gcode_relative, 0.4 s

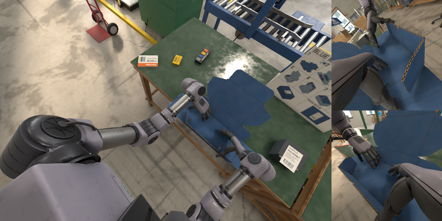R 476 -96 870, -40 51 -76, 89 43 -18, 96, tips 15 -24 117, 27 119 117, 5 119 117, -17 120 113, -42 112 96. L 535 107 835, 1 -3 -100, -13 99 -3, 96, tips 16 11 123, 26 -104 125, 5 -106 125, -16 -106 122, -40 -102 103. Base. Camera 199 40 1597, 25 27 -93, 73 -68 0

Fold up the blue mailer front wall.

T1 G91 G1 X-12.2 Y17.0 Z-7.0 A-2.7 B5.9 C15.3 S96.0
T2 M100 (thumb) -1.1 0.6 0.2
